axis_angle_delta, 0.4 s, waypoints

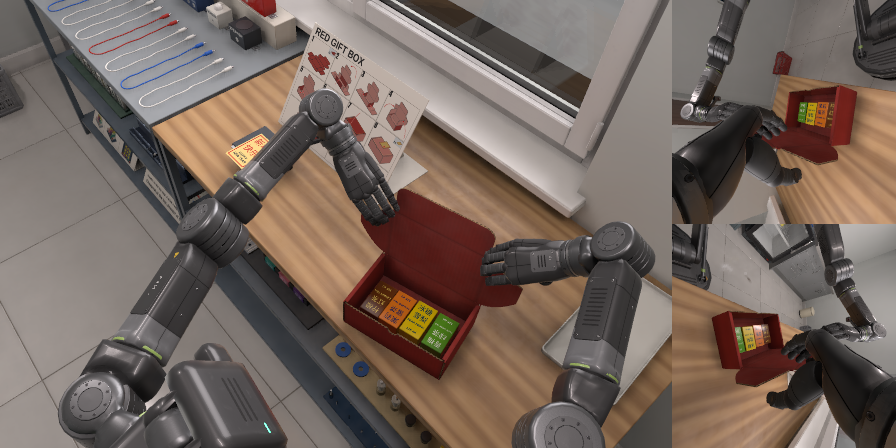R 642 -153 242, 36 28 -89, -61 80 1, 65, tips 15 7 125, 21 87 126, 4 87 125, -12 88 121, -27 89 109. L 642 149 241, 36 -30 -88, 64 77 0, 65, tips 15 -7 124, 21 -86 126, 4 -86 125, -13 -87 122, -28 -90 109. Base. Camera -8 -229 1115, 51 37 -78, 58 -81 -1

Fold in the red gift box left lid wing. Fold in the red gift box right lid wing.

right position: 0.3 0.6 0.0; rotation: -0.01 -0.29 0.96 3.0; gripper: 6.5; thumb: 0.0 0.0 0.0; index: 0.0 0.0 0.0; middle: 0.0 0.0 0.0; ring: 0.0 0.0 0.0; little: 0.0 0.0 0.0
left position: 0.0 0.0 0.0; gripper: 6.5; thumb: 0.0 0.0 0.0; index: 0.0 0.0 0.0; middle: 0.0 0.0 0.0; ring: 0.0 0.0 0.0; little: 0.0 0.0 0.0
base: 0.0 0.0 0.0
